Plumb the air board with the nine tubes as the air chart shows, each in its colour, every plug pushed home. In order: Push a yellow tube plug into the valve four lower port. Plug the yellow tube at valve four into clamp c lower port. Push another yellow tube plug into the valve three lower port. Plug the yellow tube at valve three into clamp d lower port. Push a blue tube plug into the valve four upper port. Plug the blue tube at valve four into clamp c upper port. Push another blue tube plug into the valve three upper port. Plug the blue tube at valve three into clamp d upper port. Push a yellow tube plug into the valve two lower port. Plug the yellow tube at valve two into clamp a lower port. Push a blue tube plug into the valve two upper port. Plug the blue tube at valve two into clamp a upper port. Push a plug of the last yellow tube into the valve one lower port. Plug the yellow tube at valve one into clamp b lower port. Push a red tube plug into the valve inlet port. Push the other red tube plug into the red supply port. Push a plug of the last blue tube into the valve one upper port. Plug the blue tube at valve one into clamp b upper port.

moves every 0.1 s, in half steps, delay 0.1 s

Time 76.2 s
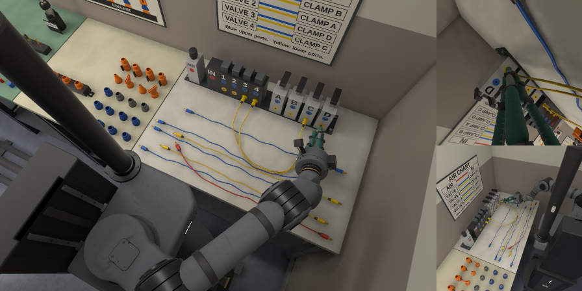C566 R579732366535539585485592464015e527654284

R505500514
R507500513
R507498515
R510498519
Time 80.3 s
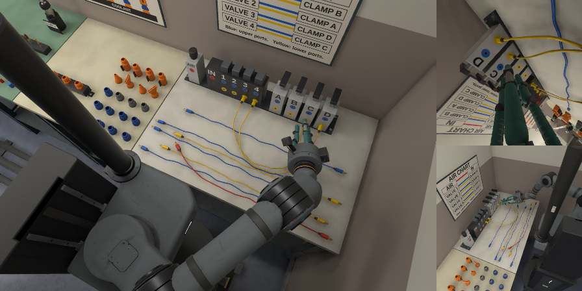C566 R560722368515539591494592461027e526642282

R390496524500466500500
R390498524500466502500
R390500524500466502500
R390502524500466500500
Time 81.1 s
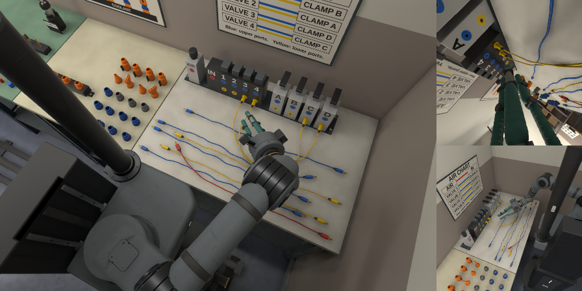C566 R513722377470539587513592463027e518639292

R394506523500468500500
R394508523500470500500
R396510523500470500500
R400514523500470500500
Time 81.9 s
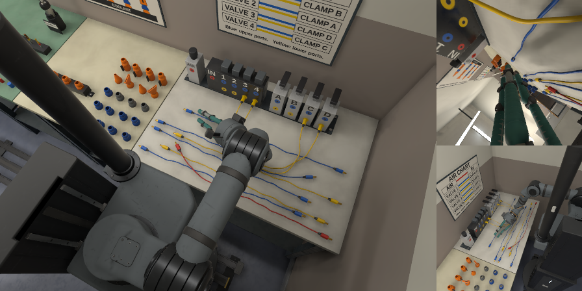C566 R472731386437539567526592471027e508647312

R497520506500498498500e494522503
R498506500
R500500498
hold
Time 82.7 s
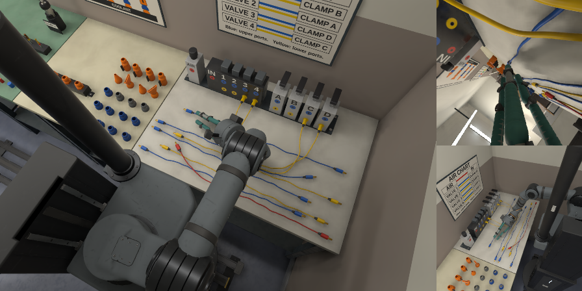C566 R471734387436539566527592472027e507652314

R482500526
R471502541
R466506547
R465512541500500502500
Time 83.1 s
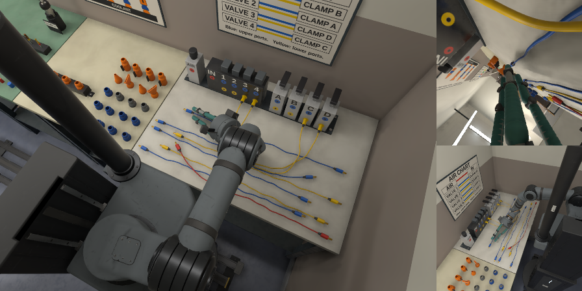C566 R467735393436539566527592472027e504653318

R468518527
R477518516500500500500
R485516509
R494514505
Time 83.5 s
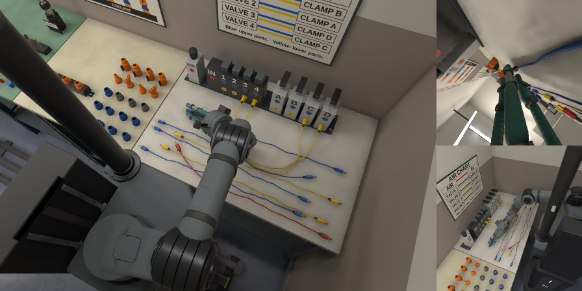C566 R460738398435539565527592472027e500657323

R498512502500502500473
R500510500
R500510498
hold
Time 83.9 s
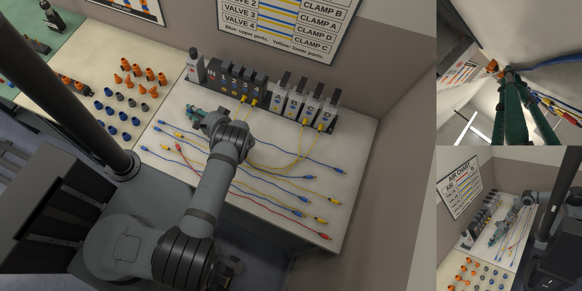C566 R460740399436538566527592472021e499659323

hold
hold
hold
hold
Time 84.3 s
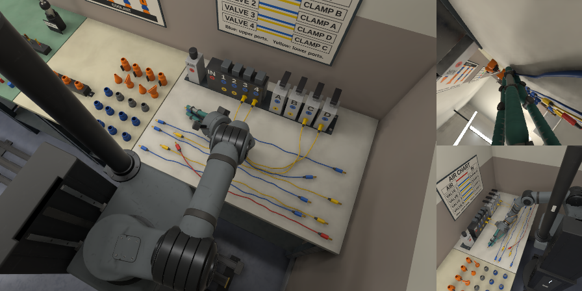C566 R460740399436538566527592472016e499660323

hold
hold
hold
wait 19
R502486498498502500500
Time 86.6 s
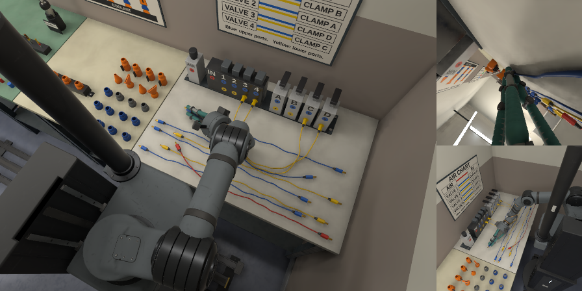C566 R460740399436538566527592472016e499660323

R505466494498508500500
R511442489500516498500
R515434485500522500500
R517442483500528502500
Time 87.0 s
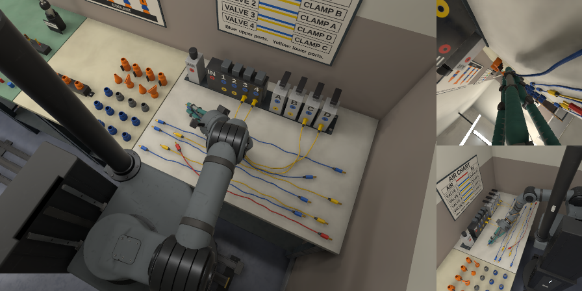C566 R462732397443540572525592469015e498651321

R519456482500532502500
R521464484500534500500e458462453
R523466488500534500500e456466456
R534468501500536500500
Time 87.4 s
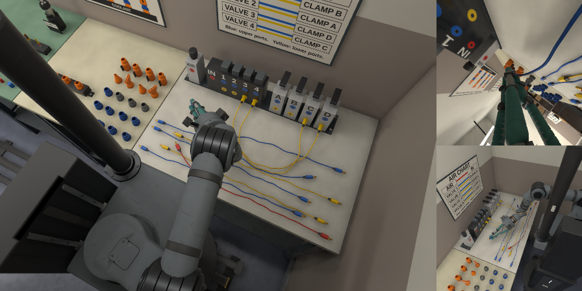C566 R466722394462540583516592463015e490639311

R546472518500536500500
R555474527500536500500
R556476525500536500500
R558476517500536500500e480480506
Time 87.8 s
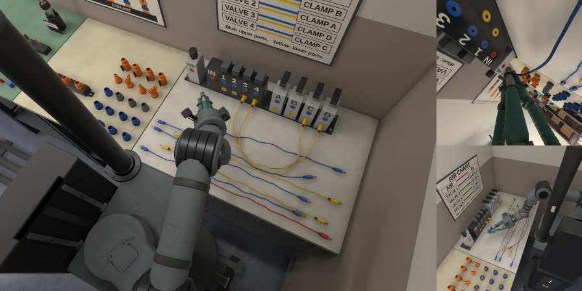C566 R477716397485540590506592461015e483633307

R561480513500536500500e487478517
R567486508500538498500e485482517
R570492500500538498500e485492507
R573496490500536500500e490498495
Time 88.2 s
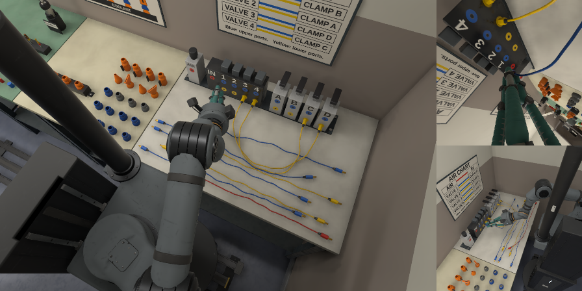C566 R490712400510540591495592460015e480628309

R579500481500536500500e498498500
R582506473500536500500e503502506
R582514469498536498500e500508504
R570522470500534498500e497522506
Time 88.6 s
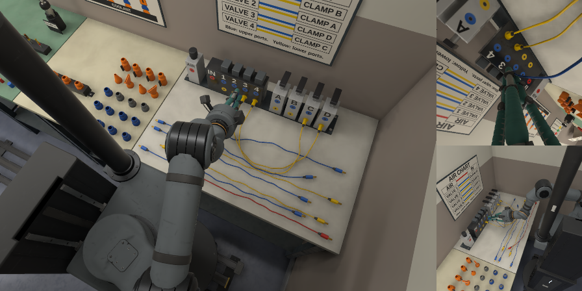C566 R507712396533540585484591463015e480628309

R550536474500530498500e495534512
R531534491500520498500
R519532508500510500500
R507516511500504500500
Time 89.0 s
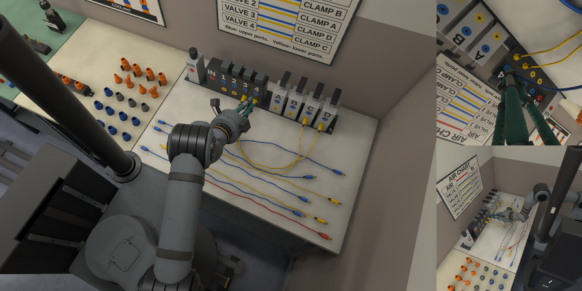C566 R517719392548540578478591466015e479634311

hold
hold
hold
hold
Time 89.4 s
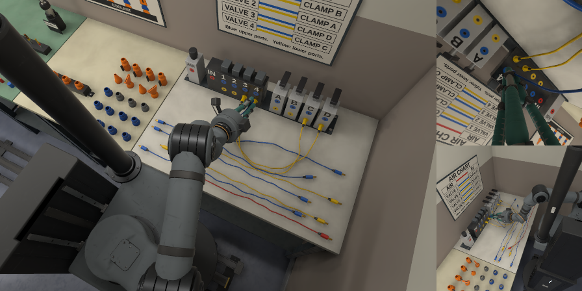C566 R518721393549541577478591466015e479636313

hold
hold
hold
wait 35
R505500506502496498500
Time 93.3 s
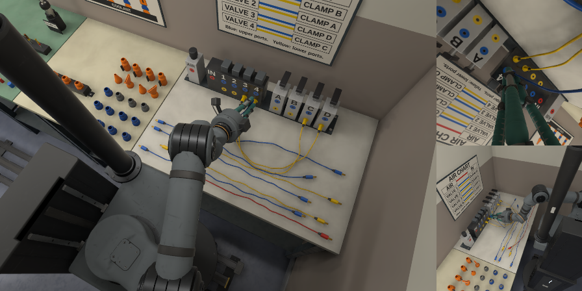C566 R518721393549541577478591466015e479636313

R509500511504492498500
R511500513504492498500
R509500513504494498500
R507500511
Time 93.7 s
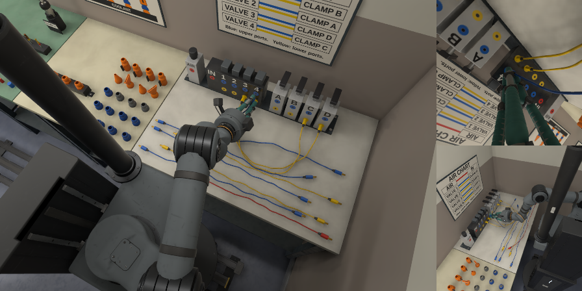C566 R519721395546538580481593467015e482638312

R505498512
R507498511
R509500513
R509498515
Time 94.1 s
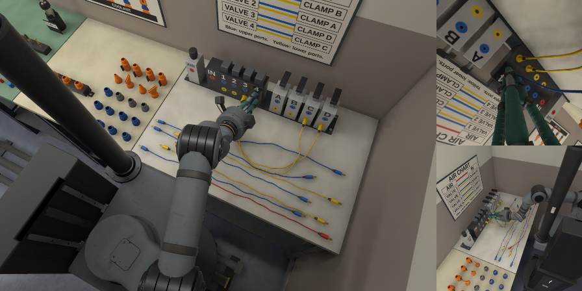C566 R520721398545537581482593467015e483639313

R510498517
R512498519
R512498521
R512498519
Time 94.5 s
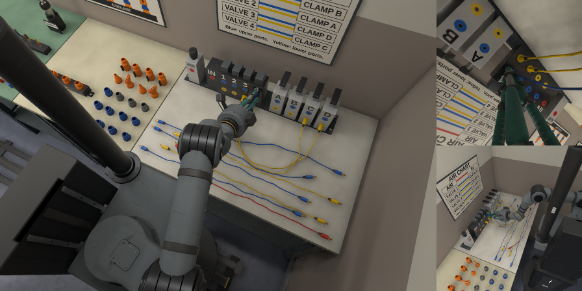C566 R521720399545538581481592467015e484639314

hold
R507498511
R505500506
R502500502
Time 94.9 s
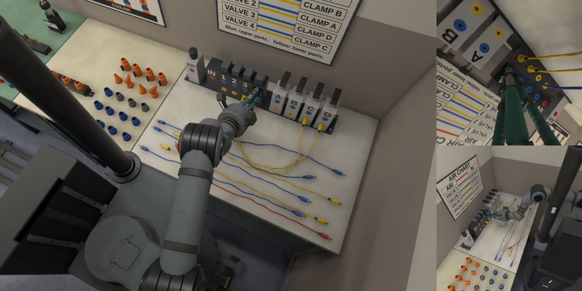C566 R521720400545538581481592466015e484639314

R500502498
hold
hold
hold
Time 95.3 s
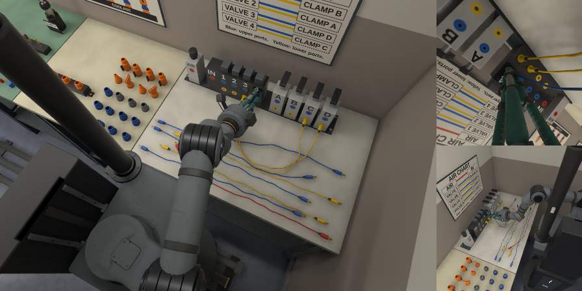C566 R521721399545537581482593468015e484640314

hold
R500502496
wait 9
R500502496498500502514
R500502498498500502512
R502502500
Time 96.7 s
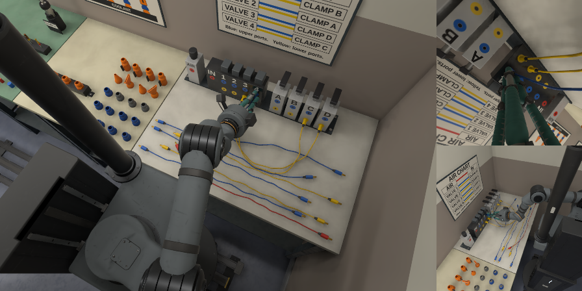C566 R521721399545537581482593467017e484640314

hold
hold
hold
hold
hold
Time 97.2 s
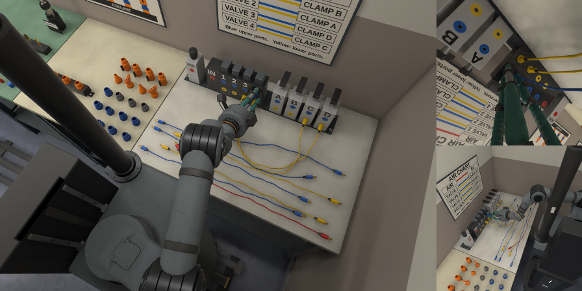C566 R522721399545538581481593467027e484640314

hold
hold
R500498502
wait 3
R493486493500502500500
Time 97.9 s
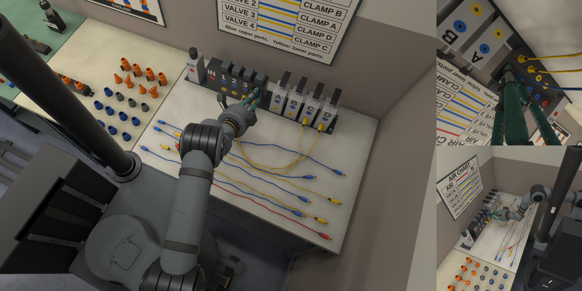C566 R522721399545538581481593467027e484639314

R490470479500506500500
R499456460500514498500
R513454445500522500500
R535472441500530500500
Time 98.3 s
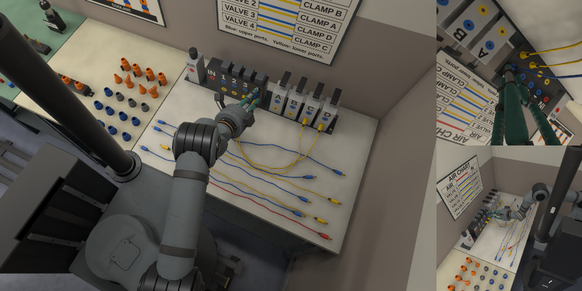C566 R521715395549538579480593468027e481634311

R555494439500534500500
R563506438500536500500
R563510434500538500500
R562510432500538498500
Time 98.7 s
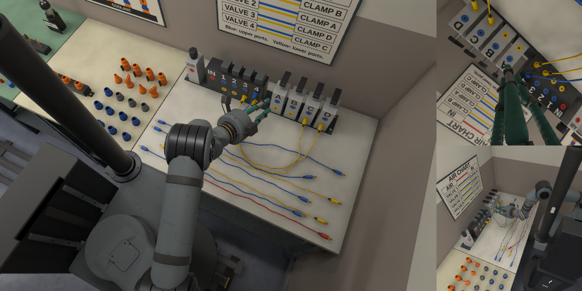C566 R531712382565538565472592474027e479630309

R562510430500538498500
R562514430498536500500
R562514430500536500500
R564516428500538500500
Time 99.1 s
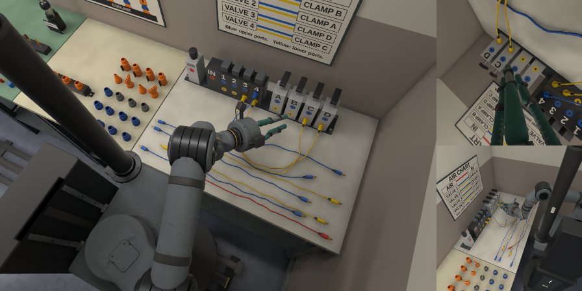C566 R544714367581538545467592481027e481632308

R564520428498538500500
R564522430500536500500
R564526428500536500500
R564530430500536500500
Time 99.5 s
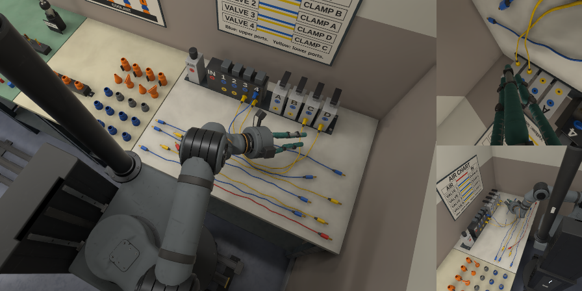C566 R558718352590539522462592491027e486637309

R561534435500534500500
R554544447498530500500
R543554462498524500500
R529550481500514498500
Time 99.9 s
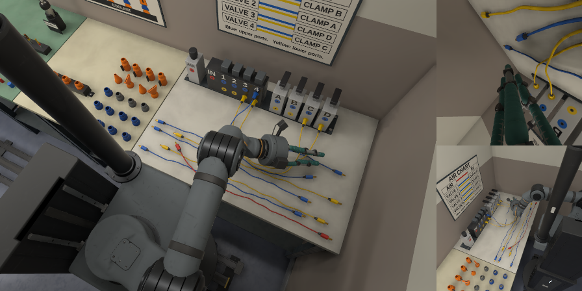C566 R572726339592539498461592500027e495646311

R516538495500508498500
R506520499
hold
hold
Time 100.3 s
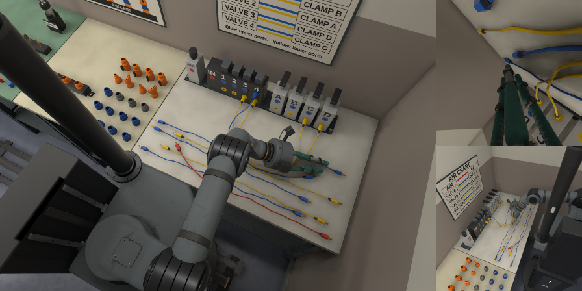C566 R576734336592538491462592503027e498656314

hold
hold
hold
hold
R514502497
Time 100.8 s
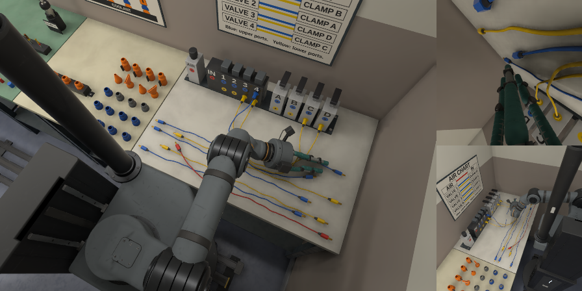C566 R576734336592538491462592503027e498655314

R530502495502500500500
R545504492502502500500
R553506491
R549512490
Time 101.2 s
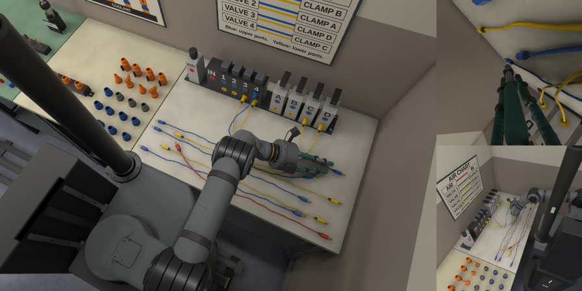C566 R582735335592538491462592504027e502657313

R535516489
R521520490
R513518493
R508514495
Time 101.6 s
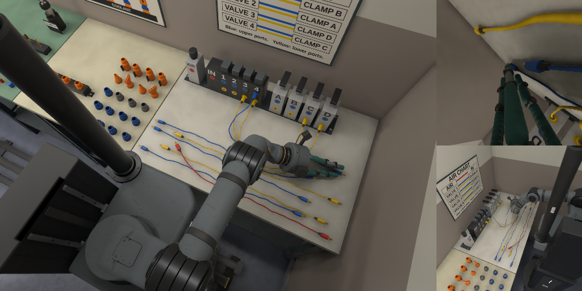C566 R590738333592538490462592504027e507661311

R502510500502500500473
R500508500
R500510500
hold
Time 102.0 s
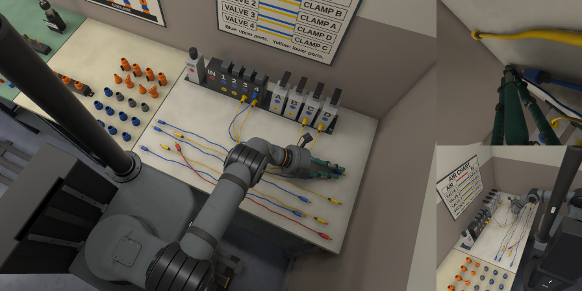C566 R591740332592538490462593505022e508663310

R500508502
hold
hold
hold
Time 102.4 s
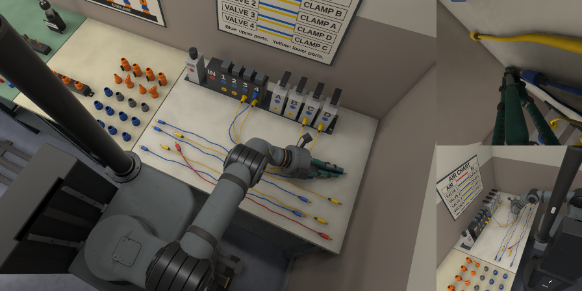C566 R591741333592538490463593505016e508664311

hold
hold
hold
hold
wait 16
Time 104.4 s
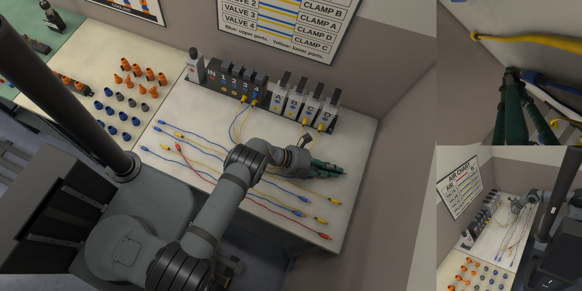C566 R591741333592538490463593504015e508664311

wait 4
R498502502500498502500
R492488503500496502500
R484466505500494500500
R475442508500488500500
R467430513500480500500
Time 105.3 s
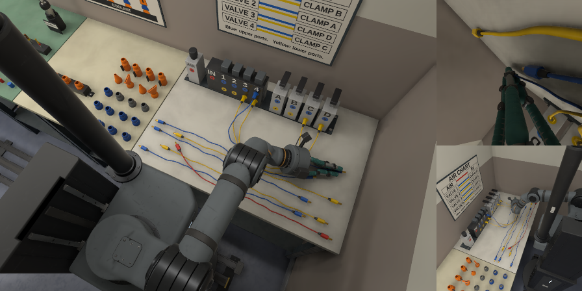C566 R590738333592538493462592503015e507660309

R470436521500472500500
R474448528498468500500
R477458532498464500500
R477462534500462500500
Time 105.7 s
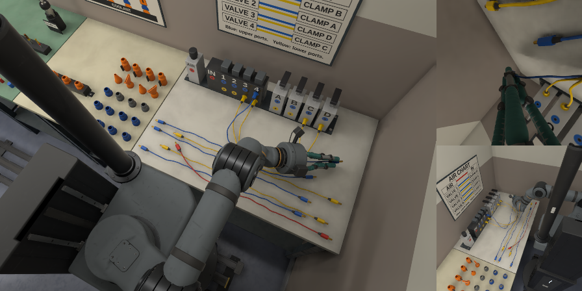C566 R583724337592538511462592496015e502645303

R479466534500462500500
R479470538500462500500
R482476546500462500500
R484478552500460502500
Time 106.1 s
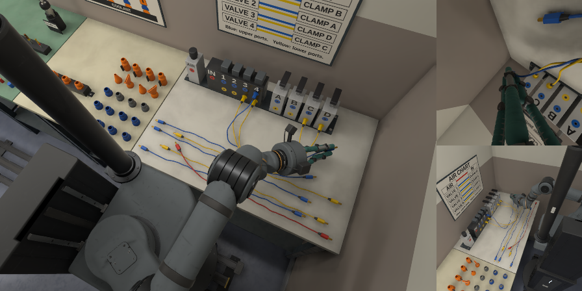C566 R578717345586538535465592485015e501636295

R487482553500460502500
R488486551500462500500
R484492548500462500500
R482496544500460502500
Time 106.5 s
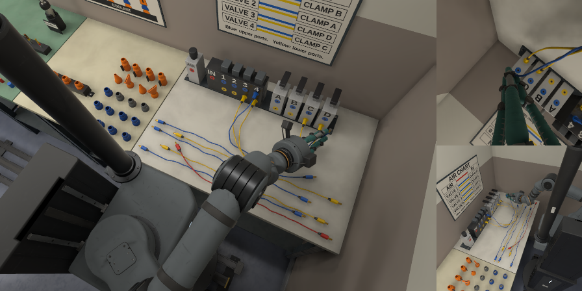C566 R575713356572539557470592476015e504633290

R481500538500460500500
R479506534500462500500
R474508528500462500500
R472512523500462502500
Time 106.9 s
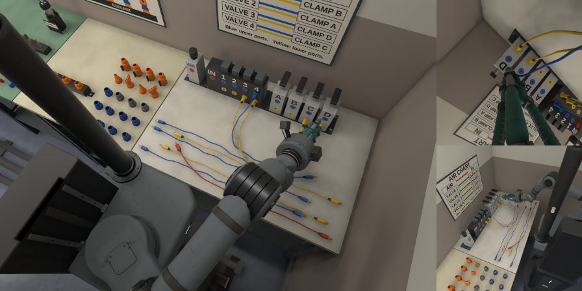C566 R570712364554539575478592468015e510633286

R473522514500464502500
R477532510500468500500
R489536513500478500500
R501532516500488500500
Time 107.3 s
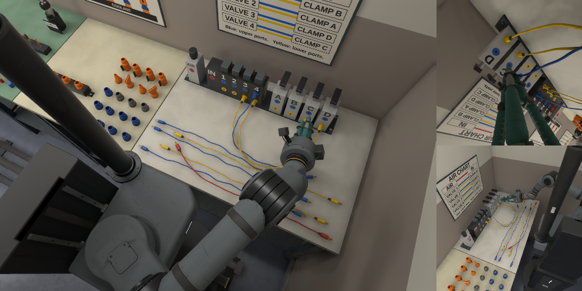C566 R564717368533539586486592463015e518637283

R503520510
hold
hold
hold
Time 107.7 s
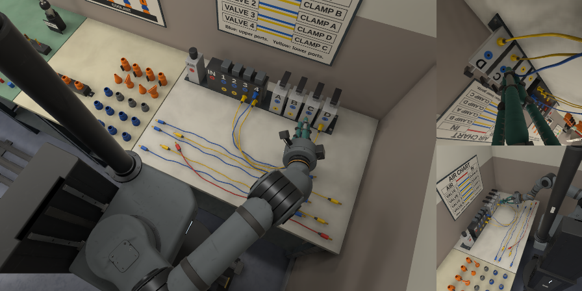C566 R564721370528539588488592462015e521642285

hold
hold
hold
hold
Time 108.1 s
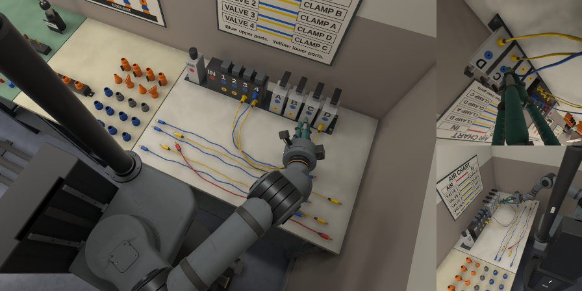C566 R564721370528539587488592462015e521642285

hold
hold
hold
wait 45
R505496508498506500500
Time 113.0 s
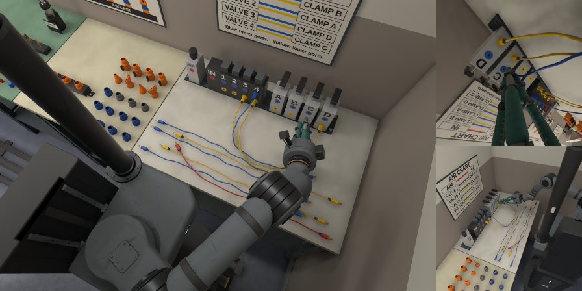C566 R564721370528539587488592462015e521642285

R505494514498512502500
R503496516498512502500
R505498512500508500500
R507498511
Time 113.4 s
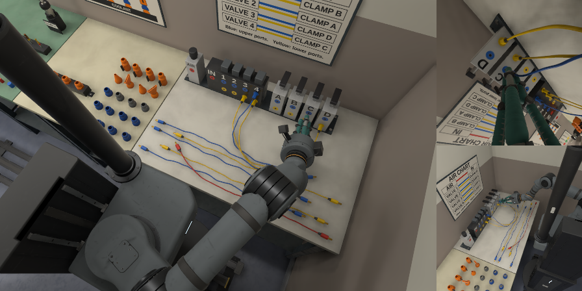C566 R565721372534541585485591462015e518640287

R507500511
R507500513
R505500514
R507498515
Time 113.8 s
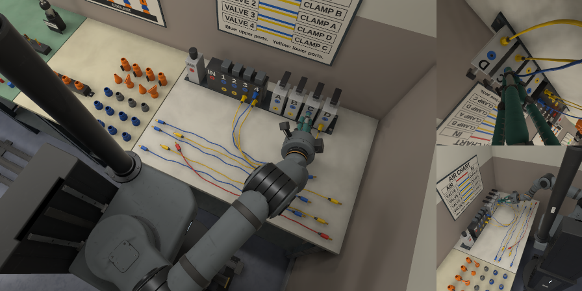C566 R566720375534540585485591463015e518641289

R510498519
R510496519500500500500
R510496521
R510498521
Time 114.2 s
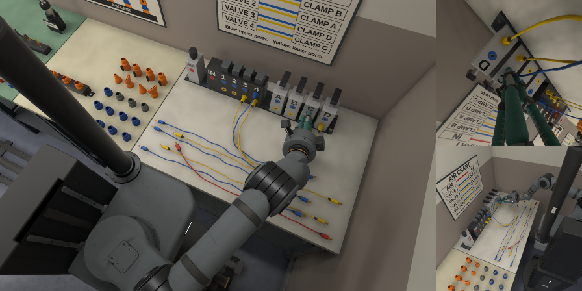C566 R567720376534542584484591462015e519641290

R508498517
R505498512
R503498506
R500500502
